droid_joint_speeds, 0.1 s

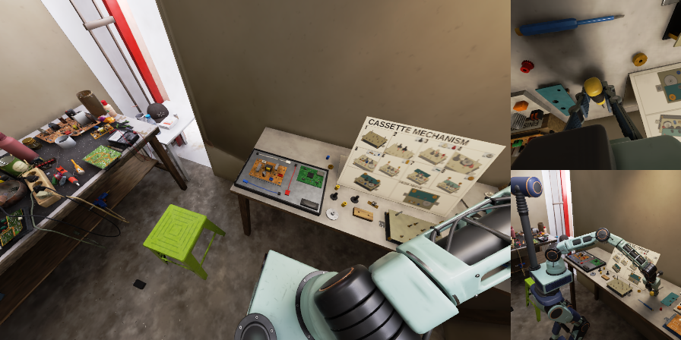R joints 40 65 -36 65 70 61 83, 499 -529 841, 47 3 -88, -6 100 1, 29. Torso joints 335. Base. Camera -11 162 1462, 56 22 -80, 37 -93 0

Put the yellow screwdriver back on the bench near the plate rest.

[0.04, 0.07, 0.05, 0.03, 0.04, -0.07, -0.10, 0.81, 0.000, 0.000, 0.000, 0.00]
